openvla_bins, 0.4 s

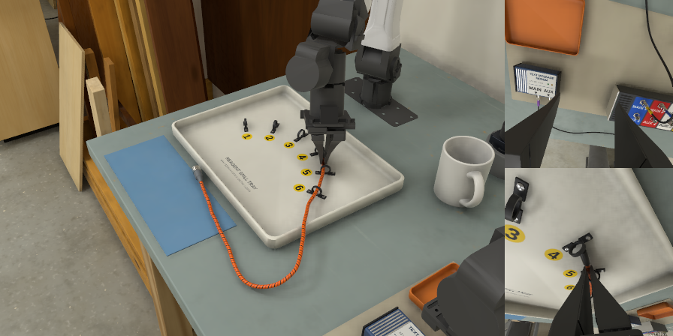R 129 -19 976, 1 95 31, 100 0 -5, 5. L 276 190 556, 1 76 65, 51 55 -66, 75. Camera 1472, -3 -77 -63

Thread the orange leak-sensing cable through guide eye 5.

126 128 128 127 112 115 0 128 128 128 128 128 128 255
